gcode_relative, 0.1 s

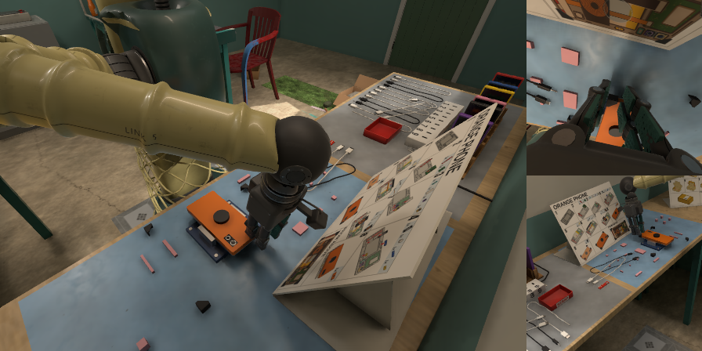R 725 -235 59, -26 0 -97, 0 -100 1, 24. Base. Camera 947 -449 480, -53 52 -67, 70 71 -1

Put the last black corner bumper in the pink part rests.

G91 G1 X0.1 Y-0.5 Z-1.6
